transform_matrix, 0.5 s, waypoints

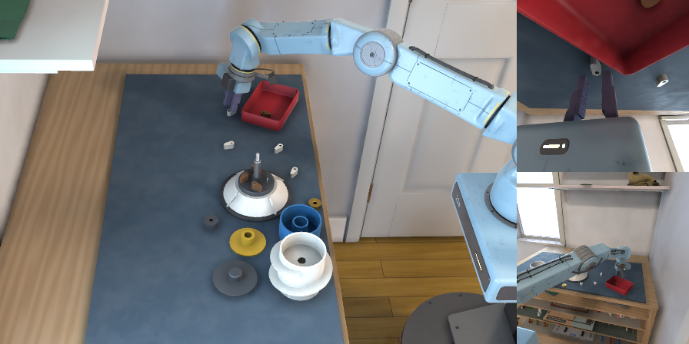R 706 -365 44, 21 12 -97, -51 86 0, 21. Base. Camera 732 1052 1158, -5 -72 -69, -100 4 4
matrix: -0.834 -0.511 0.209 0.706 -0.496 0.860 0.123 -0.365 -0.242 -0.001 -0.970 0.044; gripper: 0.021
base: 0.000 0.000 0.000

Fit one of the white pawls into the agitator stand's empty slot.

matrix: -0.834 -0.511 0.209 0.707 -0.496 0.860 0.123 -0.368 -0.242 -0.001 -0.970 0.029
